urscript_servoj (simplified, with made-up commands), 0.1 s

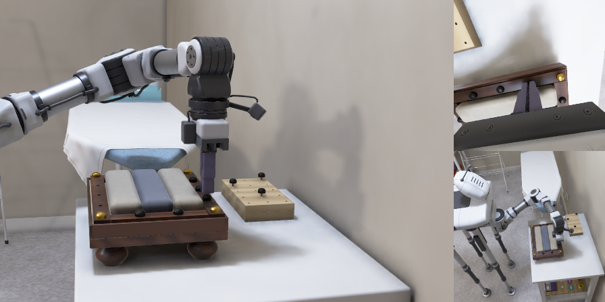R joints -29 108 79 102 70 96 104, 675 -201 112, 0 -1 -100, 0 -100 1, 3. Torso joints 487. Base. Camera 464 -1185 384, 24 95 -20, 97 -24 2
servoj([-0.5130, 1.8771, 1.3799, 1.7828, 1.2254, 1.6797, 1.8223])
rq_move(248)
set_torso([0.487])
set_base([0.000, 0.000, 0.0000])

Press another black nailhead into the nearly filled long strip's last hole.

servoj([-0.5142, 1.8691, 1.3879, 1.7902, 1.2343, 1.6717, 1.8197])
rq_move(240)
